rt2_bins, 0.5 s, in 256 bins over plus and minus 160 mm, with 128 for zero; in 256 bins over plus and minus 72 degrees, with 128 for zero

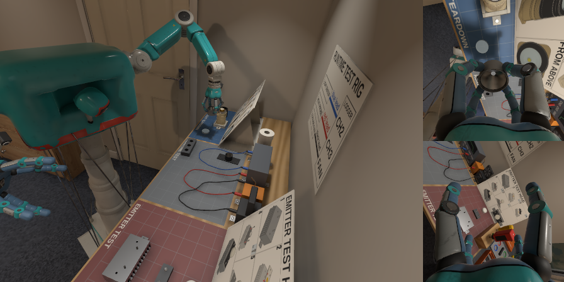R 465 -223 311, 60 72 -34, 79 -60 12, 126, tips 0 -73 123, 72 0 123, 0 72 123, -72 0 123. L 267 538 165, -1 -1 -100, 49 87 -2, 45, tips 0 29 123, 29 0 122, 0 -29 123, -29 0 122. Base. Camera 911 -223 664, -52 63 -58, 74 67 5

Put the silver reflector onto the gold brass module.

0 128 128 128 128 128 128 0 128 128 128 128 128 128 128 128 128 128 128 128 103 216 128 128 128 134 194 128 128 128 128 128 128 128 128 128 128 128 128 128 128 128
